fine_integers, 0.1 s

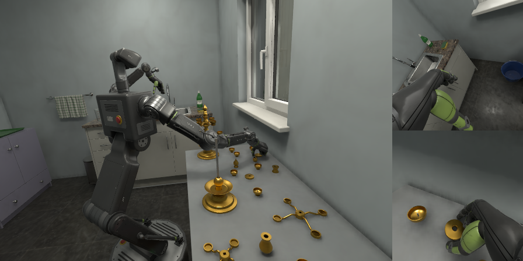R 594 -558 17, 33 28 -90, 64 -77 0, 38, tips 15 10 125, 15 81 126, 6 44 74, -10 40 66, -21 39 59. L 529 255 449, -10 -3 -100, -100 -3 10, 96, tips 15 12 123, 21 -106 124, 4 -106 125, -13 -107 122, -28 -104 102. Base. Camera -617 -936 572, 77 57 -28, 57 -82 -8
59383,-55801,1678,-27449,-10000,-6206,3774,1450,978,12457,1476,8125,12551,635,4378,7448,-998,4037,6608,-2124,3873,5935,52867,25456,44904,21877,-21300,-735,9600,1509,1199,12309,2108,-10565,12424,399,-10618,12530,-1252,-10690,12154,-2811,-10440,10220,0,0,0

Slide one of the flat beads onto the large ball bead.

59418,-55825,1311,-27502,-9992,-6270,3289,1448,1275,12456,1476,7637,12551,633,4376,7463,-1006,4038,6625,-2091,3876,5936,52797,25456,44935,21878,-21304,-735,9600,1509,1199,12309,2108,-10564,12424,399,-10618,12530,-1252,-10690,12154,-2811,-10440,10220,3,2,2
